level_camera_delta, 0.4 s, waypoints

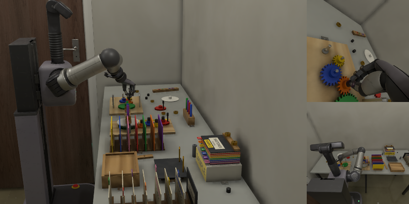R -145 594 1995, 1 100 0, 80 -1 60, 0, tips 12 35 103, 19 44 104, 5 47 104, -8 34 53. Base. Camera 655, 0 30 95, 100 1 0

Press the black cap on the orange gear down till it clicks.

R498514499499500501500t501502499i500501500m500499499r500501499 B500500500
